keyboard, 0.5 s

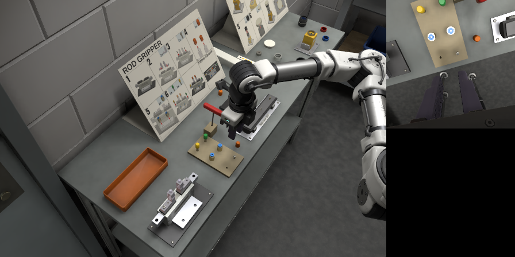R 128 803 620, -1 100 0, 65 1 76, 23. Base. Camera 1854, 0 78 62, 100 0 0

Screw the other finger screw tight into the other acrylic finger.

> d11 f92 w10 q12
